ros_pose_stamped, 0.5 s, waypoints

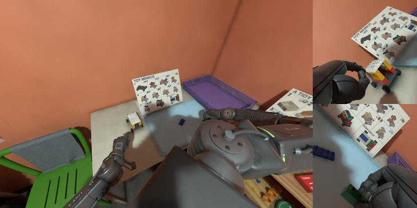R 127 -642 842, 4 -7 -100, 89 -45 6, 11, tips 13 28 104, 20 52 105, 6 52 105, -9 35 47, -18 35 43. L 407 -165 869, 32 -34 -88, -61 64 -47, 0, tips 28 -66 79, 24 -92 102, 4 -34 54, -8 -32 49, -18 -31 46. Base. Head -50 44. Camera 104 -65 1426, 47 -55 -69, -76 -65 0
right_pose: {position: {x: 0.1270, y: -0.6419, z: 0.8416}, orientation: {x: 0.853, y: 0.521, z: -0.001, w: 0.039}}
right_gripper: {position: 0.0113}
right_thumb: {thumb_x: 0.0131, thumb_y: 0.0277, thumb_z: 0.1044}
right_index: {index_x: 0.0200, index_y: 0.0515, index_z: 0.1049}
right_middle: {middle_x: 0.0057, middle_y: 0.0515, middle_z: 0.1050}
right_ring: {ring_x: -0.0089, ring_y: 0.0353, ring_z: 0.0469}
right_little: {little_x: -0.0185, little_y: 0.0354, little_z: 0.0430}
left_pose: {position: {x: 0.4066, y: -0.1651, z: 0.8687}, orientation: {x: -0.362, y: 0.901, z: -0.223, w: 0.090}}
left_gripper: {position: 0.0000}
left_thumb: {thumb_x: 0.0278, thumb_y: -0.0658, thumb_z: 0.0791}
left_index: {index_x: 0.0243, index_y: -0.0923, index_z: 0.1022}
left_middle: {middle_x: 0.0043, middle_y: -0.0341, middle_z: 0.0535}
left_ring: {ring_x: -0.0085, ring_y: -0.0318, ring_z: 0.0493}
left_little: {little_x: -0.0183, little_y: -0.0314, little_z: 0.0461}
base: {forward: 0.0000, left: 0.0000, turn_left: 0.000}
head: {pan: -0.868, tilt: 0.761}

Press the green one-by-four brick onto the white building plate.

right_pose: {position: {x: 0.2945, y: -0.5203, z: 0.8845}, orientation: {x: 0.831, y: 0.550, z: 0.010, w: 0.081}}
right_gripper: {position: 0.0000}
right_thumb: {thumb_x: 0.0144, thumb_y: 0.0390, thumb_z: 0.1011}
right_index: {index_x: 0.0191, index_y: 0.0461, index_z: 0.1031}
right_middle: {middle_x: 0.0053, middle_y: 0.0460, middle_z: 0.1030}
right_ring: {ring_x: -0.0086, ring_y: 0.0350, ring_z: 0.0471}
right_little: {little_x: -0.0180, little_y: 0.0350, little_z: 0.0429}
left_pose: {position: {x: 0.4069, y: -0.1653, z: 0.8686}, orientation: {x: -0.362, y: 0.901, z: -0.223, w: 0.090}}
left_thumb: {thumb_x: 0.0278, thumb_y: -0.0662, thumb_z: 0.0796}
left_index: {index_x: 0.0244, index_y: -0.0914, index_z: 0.1020}
left_middle: {middle_x: 0.0043, middle_y: -0.0341, middle_z: 0.0534}
left_ring: {ring_x: -0.0083, ring_y: -0.0315, ring_z: 0.0494}
left_little: {little_x: -0.0181, little_y: -0.0315, little_z: 0.0460}
base: {forward: 0.0001, left: 0.0000, turn_left: 0.001}
